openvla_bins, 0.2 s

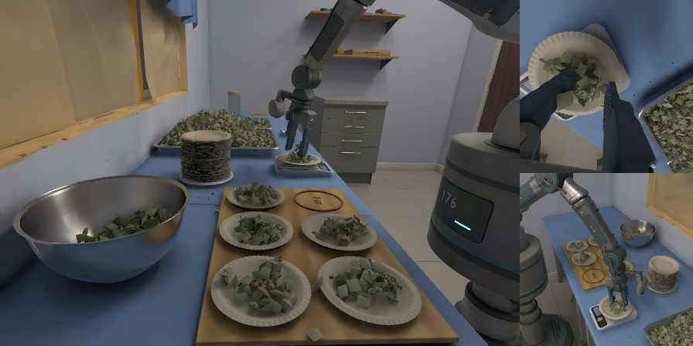R 110 -94 1058, -17 88 45, -67 -44 60, 48. Base. Camera 342, 3 -94 -33

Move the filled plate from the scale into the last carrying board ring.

121 125 134 126 129 126 170 128 128 128
